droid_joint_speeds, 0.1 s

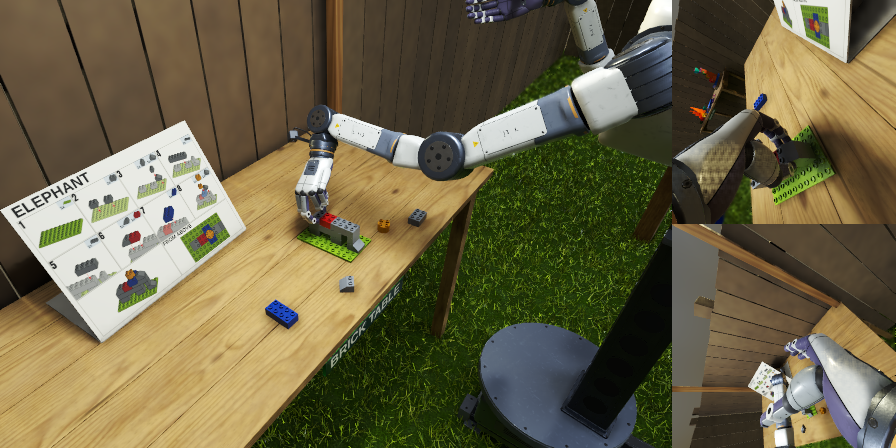R joints 32 33 -10 133 -120 66 -63, 497 -84 482, 16 98 7, 90 -12 -41, 96, tips 15 -12 123, 21 106 124, 4 106 125, -13 107 122, -28 104 102. L joints 49 17 -16 42 -13 -107 87, 590 434 61, -27 -5 -96, 18 -98 0, 26, tips 14 -25 124, 23 -66 125, 5 -66 124, -10 -43 56, -22 -42 51. Torso joints 754. Base. Camera -49 1059 735, 53 -58 -62, -73 -68 0

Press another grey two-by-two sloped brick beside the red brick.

[-0.02, 0.01, 0.03, 0.02, 0.02, -0.01, 0.00, 0.00, 0.000, 0.000, 0.000, 0.000, 0.000, 0.000, 0.000, 0.000, 0.000, 0.000, 0.000, 0.000, 0.000, 0.000, 0.000, -0.03, 0.02, 0.01, 0.12, 0.00, -0.08, -0.02, 0.72, -0.003, 0.063, 0.011, 0.001, -0.038, 0.007, 0.000, -0.038, 0.006, 0.000, 0.000, 0.000, 0.000, 0.000, 0.000, 0.001, 0.000, 0.000, 0.00]
